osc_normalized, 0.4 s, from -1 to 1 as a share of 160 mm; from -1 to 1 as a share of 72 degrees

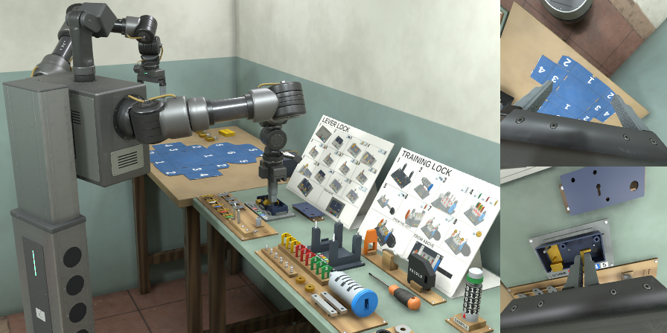R 503 -347 854, 0 0 -100, -44 -90 0, 5. L 561 293 1089, 0 0 -100, 0 100 0, 110. Base. Camera -1047 -1542 1609, 73 61 -31, 64 -77 0

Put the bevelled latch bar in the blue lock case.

[0.002, 0.000, -0.050, 0.000, 0.000, 0.000, 1.00, 0.000, 0.000, 0.000, 0.000, 0.000, 0.000, -1.00, 0.000, 0.000, 0.000]
